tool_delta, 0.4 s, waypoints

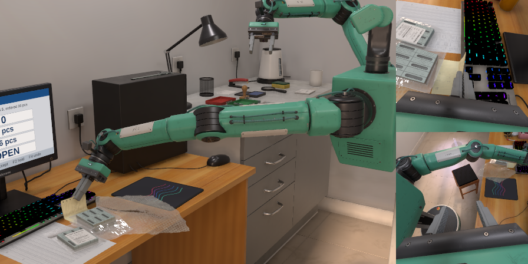R 231 169 1772, -17 69 -70, -97 0 24, 60. L -389 597 1419, -45 70 -55, -78 0 63, 2. Camera 652, 0 26 97, 100 0 0

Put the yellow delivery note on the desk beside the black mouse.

R500500500 L507500493500500500498
